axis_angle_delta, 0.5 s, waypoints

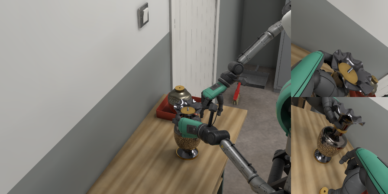R 421 -184 125, 2 19 -98, 69 71 16, 46, tips 15 5 124, 15 89 126, 6 43 74, -10 40 66, -22 40 59. L 475 -45 188, 34 -89 -31, -94 -35 -2, 39, tips 16 -19 124, 24 -71 125, 7 -74 125, -10 -43 56, -22 -42 51. Base. Camera 37 1178 1094, 38 -76 -53, -90 -42 -5

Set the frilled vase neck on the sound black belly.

right position: 0.0 -1.6 -6.0; rotation: -0.52 -0.04 0.85 21.1; gripper: 4.6; thumb: 0.0 0.0 0.0; middle: 0.0 0.0 0.0; ring: 0.0 0.0 0.0; little: 0.0 0.0 0.0
left position: 0.0 0.0 -0.3; rotation: 0.47 0.88 -0.04 0.4; gripper: 2.5; thumb: 0.0 -2.9 -0.8; index: -0.2 1.3 -0.3; middle: -0.1 1.5 -0.5; ring: 0.0 0.1 0.0; little: 0.1 0.1 0.1
base: 0.0 0.0 0.0
